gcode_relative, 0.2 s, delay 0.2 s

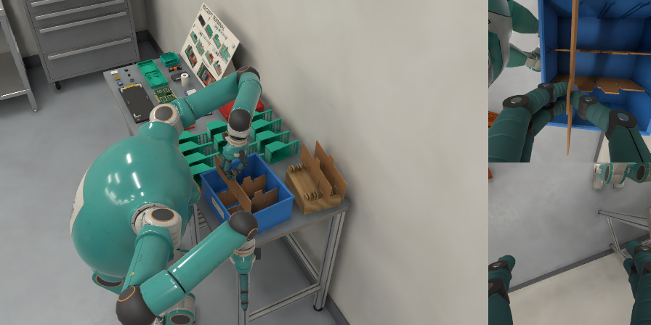R 299 -381 1042, -1 0 -100, 0 100 0, 126, tips 0 -75 146, 12 74 147, -12 74 147. L 303 64 997, -10 -1 -100, 90 42 -9, 0, tips 0 7 145, 12 -7 146, -12 -7 146. Base. Camera 243 -1112 2201, 6 71 -70, 100 -8 0

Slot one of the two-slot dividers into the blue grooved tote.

T2 G91 G1 X-1.2 Y3.0 Z-16.8 A-0.3 B-0.1 C0.0 S0.6
